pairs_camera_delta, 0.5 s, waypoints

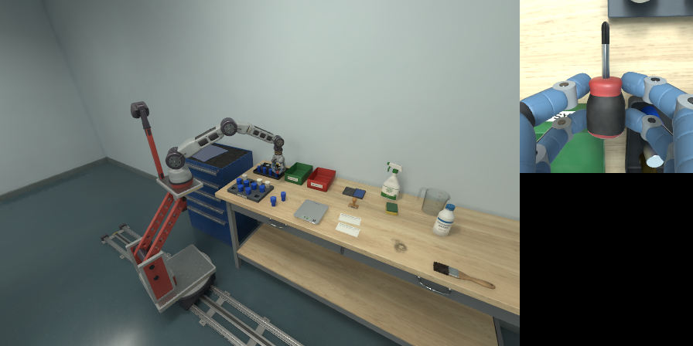R 149 -14 1804, 6 88 48, -83 -23 51, 23, tips 18 -19 146, 18 20 145, -18 21 146, -18 -22 146. Base. Camera 984, -5 -88 -48

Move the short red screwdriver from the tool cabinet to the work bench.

position x=+41 y=+87 z=+16 rotation rx=+0.0 ry=+0.4 rz=+0.2 grip=-15 thumb thumb_x=+0 thumb_y=+13 thumb_z=-6 index index_x=+0 index_y=-20 index_z=-8 middle middle_x=+0 middle_y=-23 middle_z=-9 ring ring_x=+0 ring_y=+23 ring_z=-9 | base forward=+0 left=+0 turn_left=+0.0
